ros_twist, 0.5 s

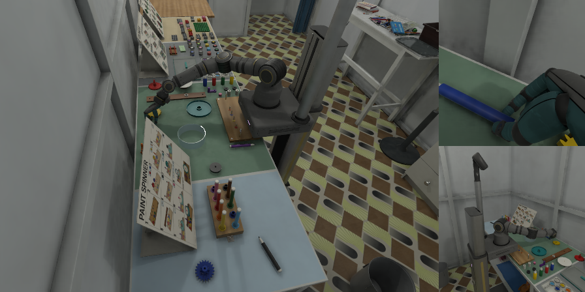R 647 -37 12, 0 50 -87, 100 1 0, 3, tips 14 27 105, 13 49 105, 5 37 62. Base. Camera 524 905 858, -17 -65 -74, -98 20 5

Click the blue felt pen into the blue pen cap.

twist: {linear: {x: -0.004, y: 0.009, z: 0.118}, angular: {x: -0.02, y: -0.01, z: 0.02}}
gripper: {position: 0.000}
thumb: {thumb_x: 0.001, thumb_y: -0.007, thumb_z: 0.002}
index: {index_x: -0.001, index_y: 0.006, index_z: 0.003}
middle: {middle_x: 0.000, middle_y: 0.000, middle_z: -0.008}
cmd_vel: {linear: {x: 0.000, y: 0.000}, angular: {z: 0.000}}
